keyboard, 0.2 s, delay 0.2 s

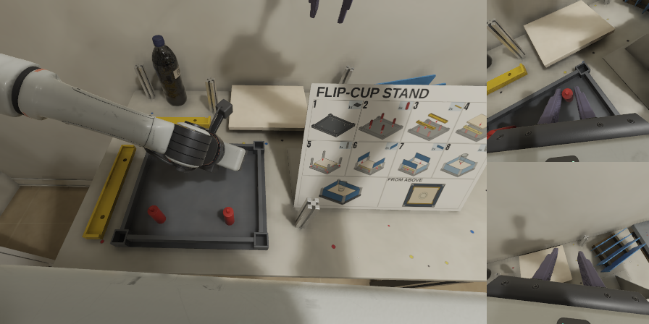R 184 208 533, 24 82 52, 91 0 -42, 50. L -29 485 352, 23 82 52, 92 0 -40, 33. Base. Head 3 56. Camera 1330, 0 83 56, 100 0 0

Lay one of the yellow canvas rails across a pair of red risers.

L> r3 z17
